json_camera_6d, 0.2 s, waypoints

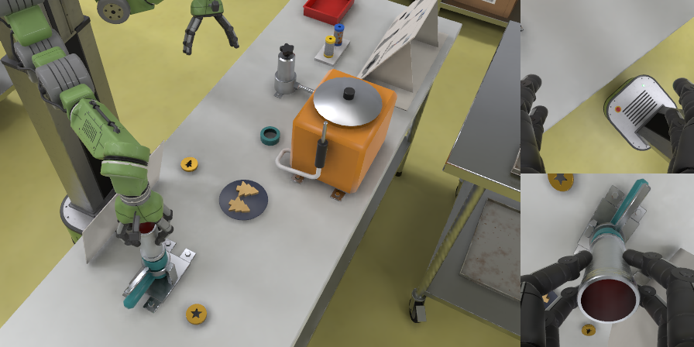R -242 131 1154, -1 61 80, -100 6 -6, 29, tips 19 -22 145, 18 23 146, -18 23 146, -18 -21 145. L -148 -382 1609, 7 91 40, -92 21 -32, 126, tips 18 74 147, 18 -74 147, -18 -74 147, -18 74 147. Base. Camera 1187, 0 -61 -80
{"right": {"position": [-0.242, 0.131, 1.154], "rotation": [0.083, 0.794, -0.603, -0.997, 0.062, -0.055], "gripper": 0.029, "thumb": [0.019, -0.022, 0.145], "index": [0.018, 0.023, 0.146], "middle": [-0.018, 0.023, 0.146], "ring": [-0.018, -0.021, 0.145]}, "left": {"position": [-0.148, -0.382, 1.609], "rotation": [0.379, 0.349, -0.857, -0.923, 0.210, -0.323], "gripper": 0.126, "thumb": [0.018, 0.074, 0.147], "index": [0.018, -0.074, 0.147], "middle": [-0.018, -0.074, 0.147], "ring": [-0.018, 0.074, 0.147]}, "base": [0.000, 0.000, 0.000]}

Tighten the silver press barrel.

{"right": {"position": [-0.241, 0.131, 1.154], "rotation": [0.077, 0.794, -0.603, -0.997, 0.057, -0.051], "gripper": 0.036, "thumb": [0.019, -0.026, 0.145], "index": [0.018, 0.027, 0.146], "middle": [-0.018, 0.027, 0.146], "ring": [-0.018, -0.025, 0.146]}, "left": {"position": [-0.148, -0.382, 1.609], "rotation": [0.379, 0.348, -0.858, -0.923, 0.210, -0.323], "gripper": 0.126, "thumb": [0.018, 0.074, 0.147], "index": [0.018, -0.074, 0.147], "middle": [-0.018, -0.074, 0.147], "ring": [-0.018, 0.074, 0.147]}, "base": [0.000, 0.000, 0.000]}
